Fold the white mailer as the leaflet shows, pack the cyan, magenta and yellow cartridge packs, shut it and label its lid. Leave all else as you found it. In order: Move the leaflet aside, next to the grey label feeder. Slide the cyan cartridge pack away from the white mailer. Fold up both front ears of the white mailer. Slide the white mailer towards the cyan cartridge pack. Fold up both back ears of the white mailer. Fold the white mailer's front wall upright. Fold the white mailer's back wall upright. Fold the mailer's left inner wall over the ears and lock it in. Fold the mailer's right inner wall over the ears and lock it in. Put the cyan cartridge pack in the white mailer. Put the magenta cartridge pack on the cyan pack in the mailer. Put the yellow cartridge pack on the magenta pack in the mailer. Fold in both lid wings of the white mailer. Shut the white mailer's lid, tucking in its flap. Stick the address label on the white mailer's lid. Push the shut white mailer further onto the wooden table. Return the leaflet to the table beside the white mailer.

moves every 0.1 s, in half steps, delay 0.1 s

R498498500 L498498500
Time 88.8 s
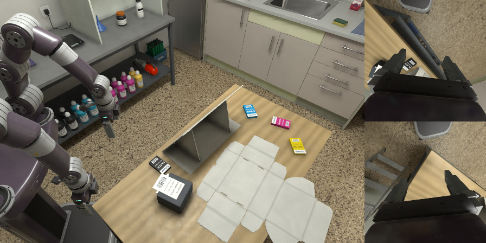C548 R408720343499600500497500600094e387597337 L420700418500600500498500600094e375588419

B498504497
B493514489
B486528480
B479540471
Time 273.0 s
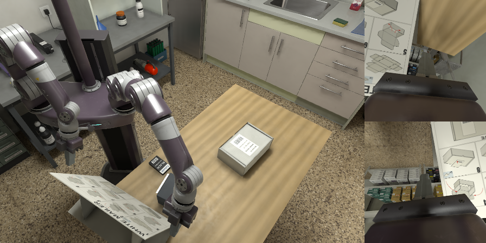C548 R381707378479592466585500448000e362597423 L489708311479592467586500448000e469618381

R500498502500500500500
hold
R499512496 L494510499
R498534487 L484532497
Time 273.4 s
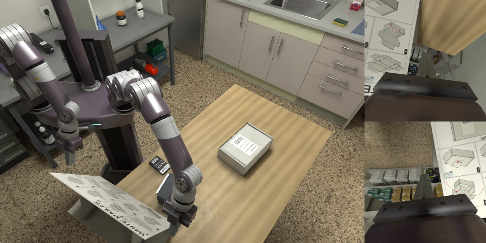C548 R381707378480592466585500448000e362597423 L488708311480592467586500448000e469618381

R500548480 L476546496
R502548478 L474546495
R505534483 L476532500
R510516488 L478516508
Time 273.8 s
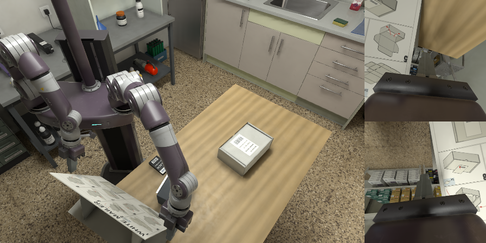C548 R381716374479592467585500448000e367603417 L485717309479592467586500448000e468622378

R516504491 L477502514
R518502489 L477500514
R514502492 L482500511
R505500495
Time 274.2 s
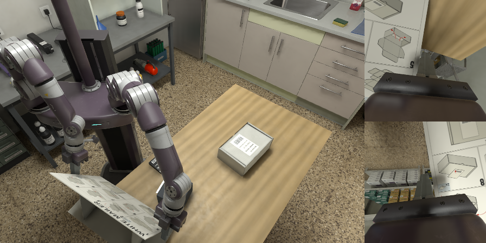C548 R385718371479592466585500448000e370606415 L480719311480592466586500448000e466621378

hold
L498500502500500500500
hold
R502498500 L495498503
R505498497 L491498506
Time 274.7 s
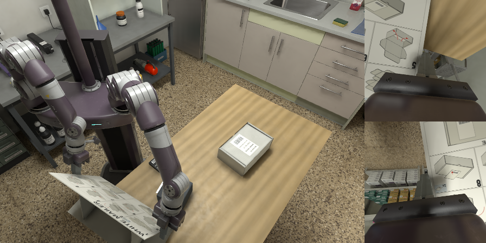C548 R386719370480592466585500448000e370607414 L480719312480592466586500448000e466621379

R507498495 L488498508
hold
R507498495498498498500
hold
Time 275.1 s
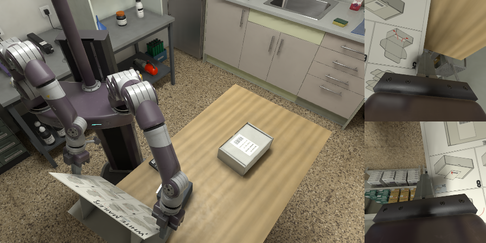C548 R386719370478592467585501448000e371607414 L479719312481592466586499449000e465620379

hold
R509498494 L488500508
R511494494 L486498510
R511486494 L486490510
R511472494 L486478510
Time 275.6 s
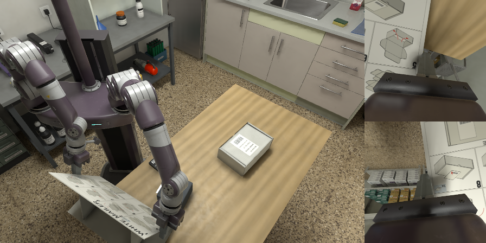C548 R386719370478592467585502448000e371607414 L479719312481592465586498449000e465619379

R511452494 L486460510
R511436494 L486444512
R511426494 L486432512
R513420494 L488428512
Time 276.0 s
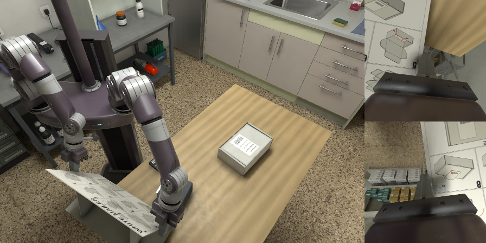C548 R385711370478592468585502448000e368602416 L479711312481592465586498449000e464615381

R518422491497494495500 L498432520502498502500
R523430486497488495500 L511440530502494502500
R530448479497482495500 L528456546503488505500
R537464474497478495500 L545472557503482505500
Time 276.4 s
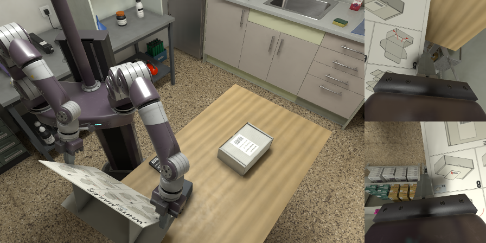C548 R386697369479592467587502450000e362595421 L482697314483592464588497452000e462607387

R542478471497476495500 L549488564503478505500
R544486471497474495500 L549496566501478504500
R546490472497474495500 L547500565501478504500
R546492472497474493500 L543502565503480505500
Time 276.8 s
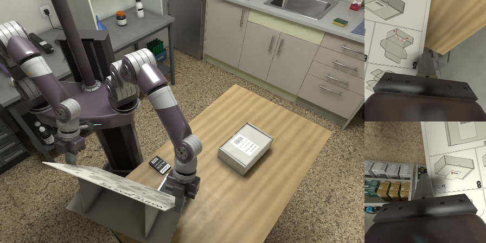C548 R392693365483592465593503464000e363594420 L495693325488592462594498466000e466602395

R541492477497478493500 L531502554504484503500
R534492482497484493500 L515502539504488503500
L500500522
hold
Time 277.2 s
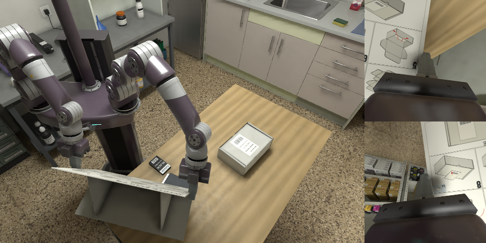C548 R398693361489592463597503478000e365595418 L505693335493592461598498479000e469600400

L484500507
hold
R515492497
B499500506
B498501517
